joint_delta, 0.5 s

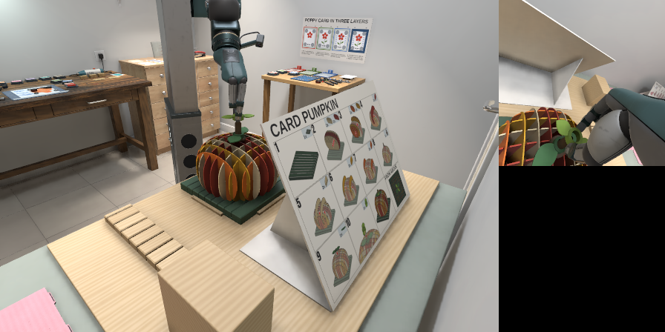R joints 101 59 97 -14 1, -45 -596 1050, 1 -2 -100, -21 -98 2, 11, tips 15 29 124, 15 65 125, 6 44 67. Torso joints 941. Base. Camera -234 -1184 1246, 31 82 -47, 94 -34 1

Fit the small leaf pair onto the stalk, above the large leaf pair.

R500523490482500489t501504499i501496499m500501500 B500500500
